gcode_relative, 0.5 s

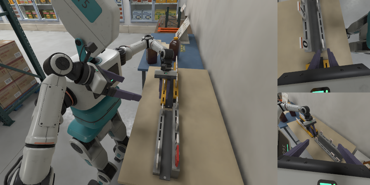R 310 -67 384, 40 68 -61, 85 -53 -2, 128. L 358 243 120, 12 -38 -92, -96 -29 0, 30. Base. Camera 575 -461 734, -38 68 -62, 89 46 -3

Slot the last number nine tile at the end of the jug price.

T2 G91 G1 X34.9 Y-113.3 Z0.3 A-0.7 B-0.2 C-0.2 S29.8
